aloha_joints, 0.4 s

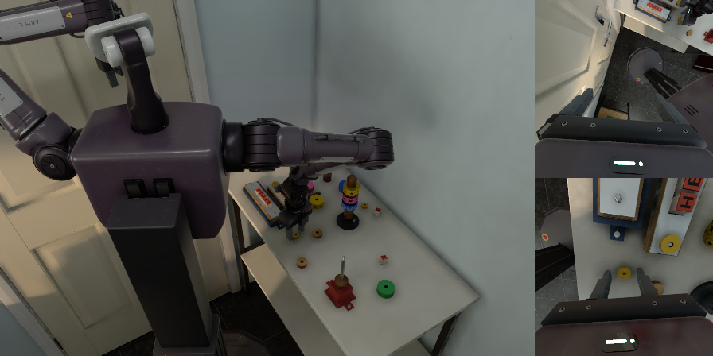R joints 45 68 -96 106 -45 -27 -105, 288 -304 25, -1 1 -100, 67 -74 -1, 45. L joints -9 147 58 122 -76 64 122, 323 139 585, 0 0 -100, -70 -71 0, 110. Torso joints 903. Base. Camera -707 -281 1227, 72 4 -69, 1 -100 -5
[-0.154, 2.557, 1.014, 2.122, -1.324, 1.126, 2.127, 1.00, 0.777, 1.188, -1.679, 1.857, -0.785, -0.474, -1.827, 0.41, 0.903, 0.000, 0.000, 0.000]

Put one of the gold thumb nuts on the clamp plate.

[-0.153, 2.556, 1.015, 2.124, -1.324, 1.126, 2.128, 1.00, 0.764, 1.171, -1.685, 1.830, -0.760, -0.472, -1.843, 0.41, 0.903, 0.000, 0.000, 0.000]
